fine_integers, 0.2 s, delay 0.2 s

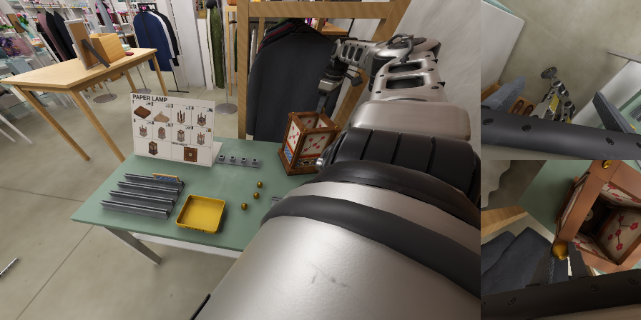R 237 -758 252, 0 0 -100, 6 100 0, 24. L 240 400 331, 0 0 -100, 79 -62 0, 110. Base. Head -50 45. Camera 92 -62 573, 46 -54 -71, -77 -64 0
23650,-75835,25247,902,31378,16,2376,23972,40015,33126,28253,13719,-18,11000,0,0,0,-8718,7838

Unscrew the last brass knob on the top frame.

23673,-75904,25252,-12899,28623,57,0,23967,40012,33128,28254,13718,-17,11000,0,-1,0,-8689,7842
